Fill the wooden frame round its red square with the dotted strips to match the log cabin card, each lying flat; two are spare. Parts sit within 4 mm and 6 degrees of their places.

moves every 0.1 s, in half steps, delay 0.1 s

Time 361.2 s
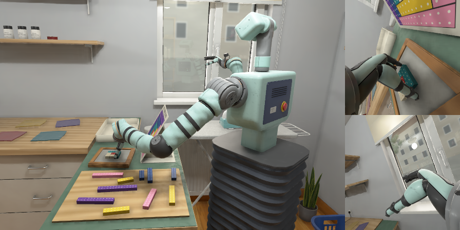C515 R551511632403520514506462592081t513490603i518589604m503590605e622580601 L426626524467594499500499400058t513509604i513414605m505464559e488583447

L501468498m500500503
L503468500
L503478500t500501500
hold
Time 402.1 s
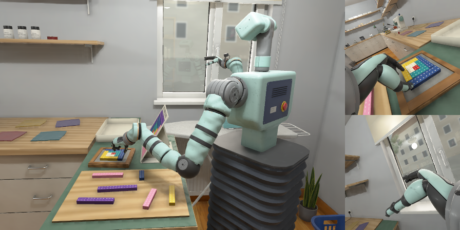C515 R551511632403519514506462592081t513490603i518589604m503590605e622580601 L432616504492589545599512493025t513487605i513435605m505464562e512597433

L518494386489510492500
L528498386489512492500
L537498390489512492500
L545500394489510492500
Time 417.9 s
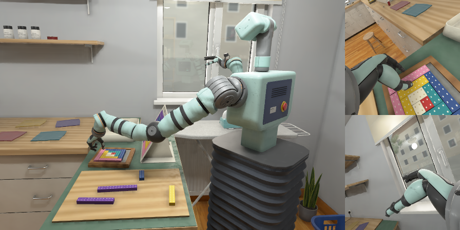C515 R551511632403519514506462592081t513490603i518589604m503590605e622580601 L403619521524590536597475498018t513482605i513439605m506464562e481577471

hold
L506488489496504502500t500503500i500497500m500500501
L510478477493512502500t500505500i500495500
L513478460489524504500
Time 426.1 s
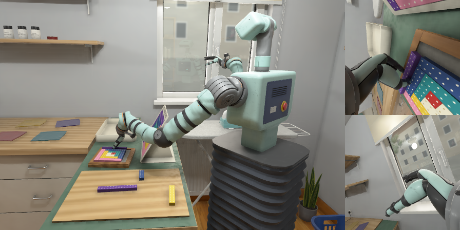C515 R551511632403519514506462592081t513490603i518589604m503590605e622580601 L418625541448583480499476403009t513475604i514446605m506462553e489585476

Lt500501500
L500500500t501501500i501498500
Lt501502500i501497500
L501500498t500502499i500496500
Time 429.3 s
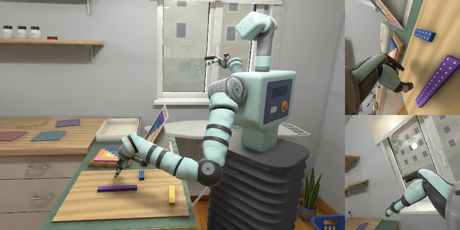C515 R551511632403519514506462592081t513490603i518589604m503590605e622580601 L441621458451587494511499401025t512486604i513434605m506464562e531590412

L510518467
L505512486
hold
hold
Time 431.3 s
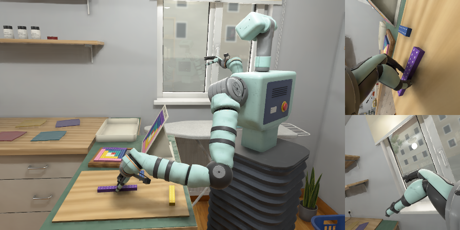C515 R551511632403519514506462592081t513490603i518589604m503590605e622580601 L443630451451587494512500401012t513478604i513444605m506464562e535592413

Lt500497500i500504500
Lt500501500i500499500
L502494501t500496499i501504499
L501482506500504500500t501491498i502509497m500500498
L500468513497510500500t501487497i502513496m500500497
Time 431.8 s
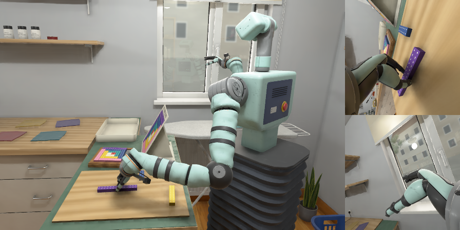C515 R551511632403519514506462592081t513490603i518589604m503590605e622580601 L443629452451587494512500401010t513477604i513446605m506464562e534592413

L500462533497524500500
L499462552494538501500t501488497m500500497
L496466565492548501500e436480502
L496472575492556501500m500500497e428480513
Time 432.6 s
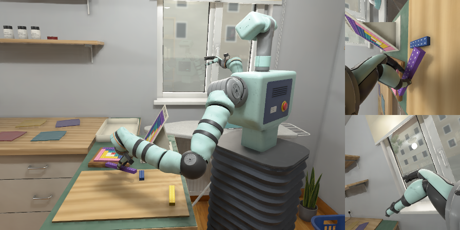C515 R551511632403520514506462592081t513490603i518589604m503590605e622580601 L441618479453587517448489415009t513476604i513447605m506464556e507583417

L495486579494556505500
L496486582495556506500
L496488582497558508500m500499499
L497492580495558506500
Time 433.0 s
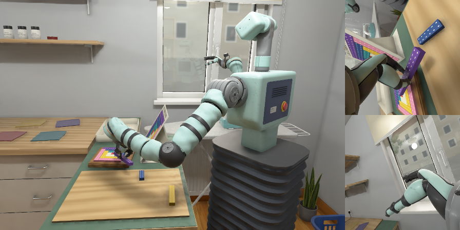C515 R551511632403520514506462592081t513490603i518589604m503590605e622580601 L440616497460586533418483446009t513476604i513447605m506464554e492579431

L497496580497556508500
L495500579498554509500
L497506570498548509500
L498514556500540507500
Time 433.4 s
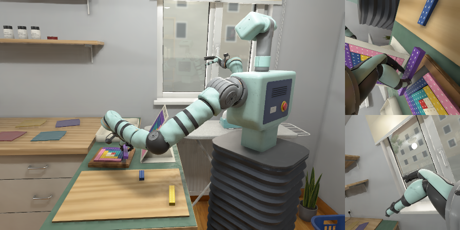C515 R551511632403520514506462592081t513490603i518589604m503590605e622580601 L439616516473585545404477486009t513476604i513447605m506463553e482576450

L500520537499524504500
L503522520
L502512507
hold
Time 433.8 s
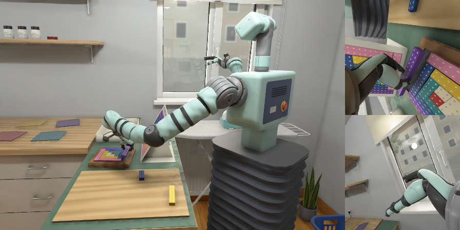C515 R551511632403520514506462592081t513490603i518589604m503590605e622580601 L439622523478585549403474500009t513476604i513447605m506463553e481577458

hold
hold
L503508500
L501516498502498501500
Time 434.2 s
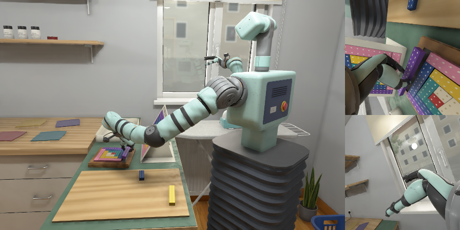C515 R551511632403520514506462592081t513490603i518589604m503590605e622580601 L439622523477584549403474500009t513476604i513447605m506463553e481577458

L498512499
L497506498
L498502499
L503502500
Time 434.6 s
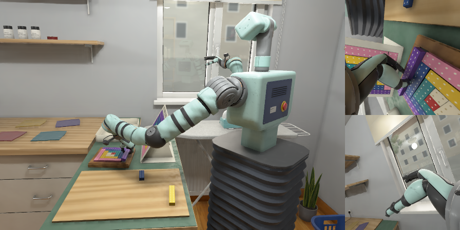C515 R551511632403520514506462592081t513490603i518589604m503590605e622580601 L438625523477584549403474499009t513476604i513447605m506463553e482578459

hold
hold
hold
L503498500t501494499i501506499
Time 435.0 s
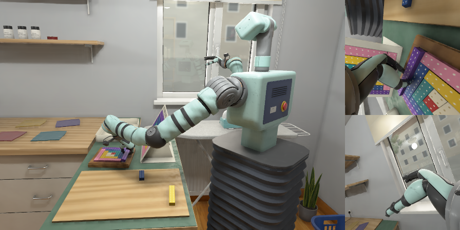C515 R551511632403520514506462592081t513490603i518589604m503590605e622580601 L438626523477584549404474499009t513476604i513447605m506463553e482578459

L503500500t501500500i500501500
Lt500501500i500499500
Lt500501500i500498500
L501500498t500501500i500497500
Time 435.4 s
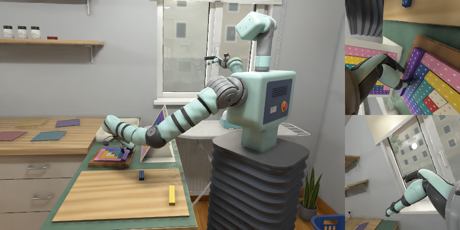C515 R551511632403519514506462592081t513490603i518589604m503590605e622580601 L438626523476584549404474499012t513479605i513447605m506463553e482578459

Lt500502500i500496500
L501496498t500503499i500495500
L502492497i500494501
L504484498t500501500i500495501e500502503
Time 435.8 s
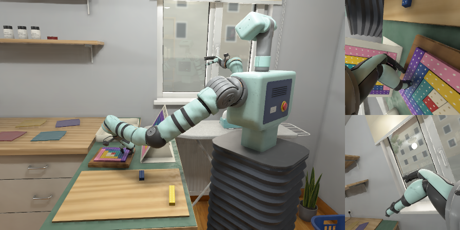C515 R551511632403520514506462592081t513490603i518589604m503590605e622580601 L438625523477584549404474499016t513481604i513442605m506463553e482578459

L503476500m500501503
L503470500m500501506
L503470500m500501506
L503480500m499500505
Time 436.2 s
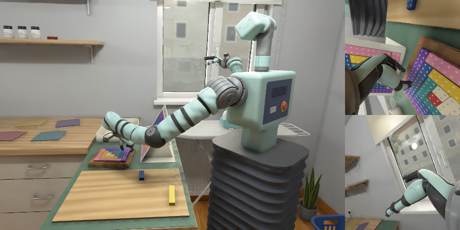C515 R551511632403519514506462592081t513490603i518589604m503590605e622580601 L438620523476584549404474499017t513481604i513440605m506464558e481577458

Lm499500504
Lt500501500
hold
L501494498t500503500i499497500
L499482494500498497500t500508500i499491500
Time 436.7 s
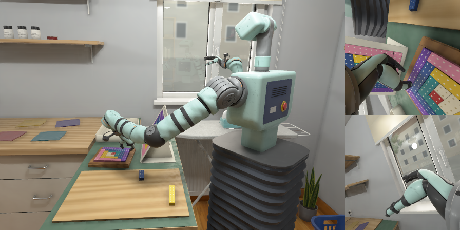C515 R551511632403520514506462592081t513490603i518589604m503590605e622580601 L438619523477584549404474499018t512482604i513439605m505464562e481577458

L497470488498494496500t500514500i499486500
L491456476499488494500t500517500i500483500
L484444461501482488500t500518500i500483500
L481438448502476484500t501516498i501485498
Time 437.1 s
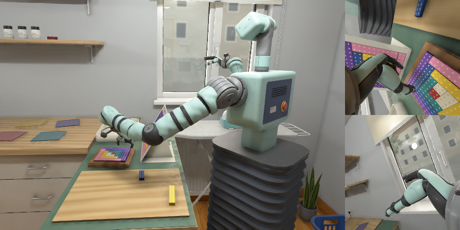C515 R551511632403519514506462592081t513490603i518589604m503590605e622580601 L435611518477586547403479490046t512500605i512420606m505464562e479572453

L476434442502472484500t500510498
L476434439505472484500t500505499
L476438439505472484500
L478444446505474486500
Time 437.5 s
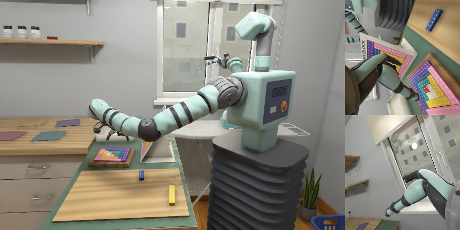C515 R551511632403519514506462592081t513490603i518589604m503590605e622580601 L430597504478587544405492469061t512510603i513411604m505464562e477564442

L482458451504478488500
L486476465504486491500
L492492477504492495500
L498498489501496498500
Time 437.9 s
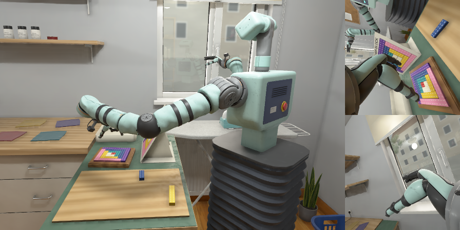C515 R551511632403520514506462592081t513490603i518589604m503590605e622580601 L426592496479587544409500458061t512510603i513411604m505464562e477560438

hold
hold
hold
hold
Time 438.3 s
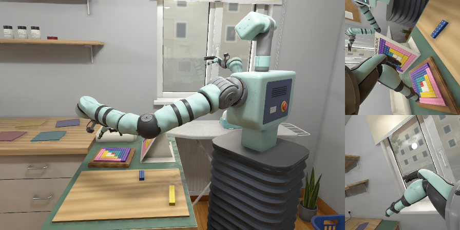C515 R551511632403520514506462592081t513490603i518589604m503590605e622580601 L426592496479587544410500457061t512510603i513411604m505464562e477560437

L504496501
hold
hold
hold
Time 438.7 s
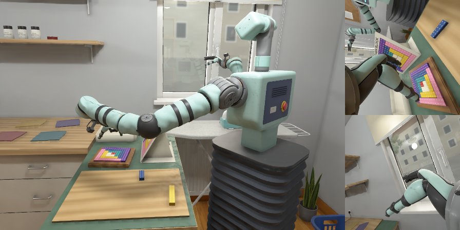C515 R551511632403520514506462592081t513490603i518589604m503590605e622580601 L426592496479587544410500457061t512510603i513411604m505464562e477560437

hold
hold
hold
hold
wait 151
done
